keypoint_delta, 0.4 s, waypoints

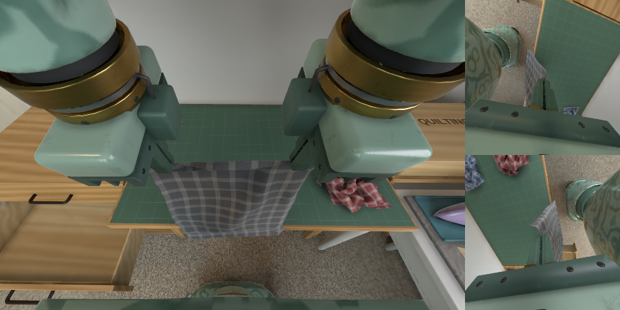R 89 180 135, -1 98 20, -1 20 -98, 2. L -92 185 134, 0 98 19, 0 -19 98, 2. Base. Head 0 52. Camera 1323, 0 78 62, 100 0 0

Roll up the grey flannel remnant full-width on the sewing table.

R499551501501503491501500499 L500551501500502490500499499 B500500500 E500500
